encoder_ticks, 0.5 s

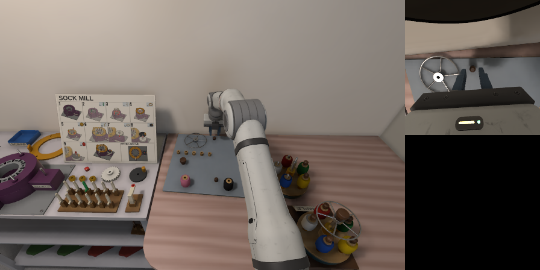R joints -9 60 59 -2 51 10, 797 111 53, 18 0 -98, 0 -100 1, 29. Torso joints 481. Base. Camera 8 152 721, 76 2 -65, 3 -100 0
1944,2728,2722,2021,2628,2166,29,481,0,0,2048

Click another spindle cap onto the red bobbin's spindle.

1945,2751,2727,2020,2601,2167,29,481,0,0,2048
